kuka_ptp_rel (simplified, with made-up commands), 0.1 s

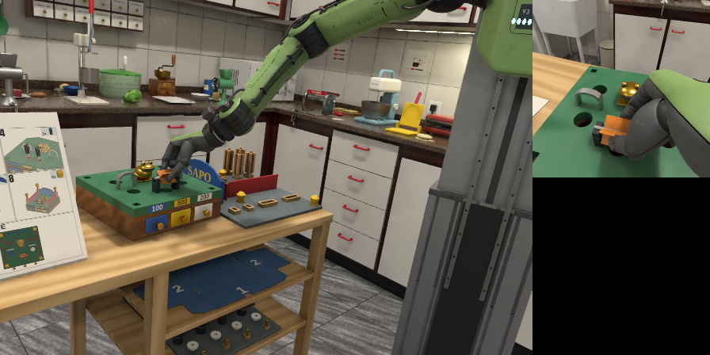R joints -42 66 80 -38 158, 270 -678 918, 51 -12 -85, -20 -98 2, 3, tips 16 34 124, 16 58 125, 6 45 62, -11 43 55. Torso joints 865. Base. Camera 993 12 1225, -83 -48 -28, -52 84 12

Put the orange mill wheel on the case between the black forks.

PTP_REL {A1 0.13, A2 -0.14, A3 -0.09, A4 0.03, A5 -0.18}
GRIP(0.0)
